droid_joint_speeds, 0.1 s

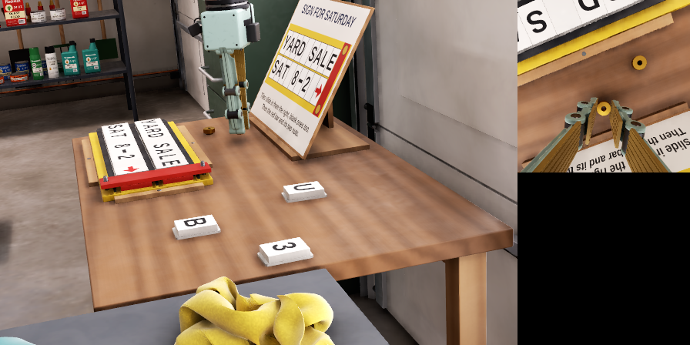R joints -18 56 76 0 47 -132, 927 292 44, 0 0 -100, 50 87 0, 24. Torso joints 69. Camera 587 -1341 456, 21 93 -30, 96 -25 -9

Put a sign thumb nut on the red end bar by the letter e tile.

[0.12, -0.25, 0.34, 0.04, -0.09, -0.35, 1.00, 0.000]
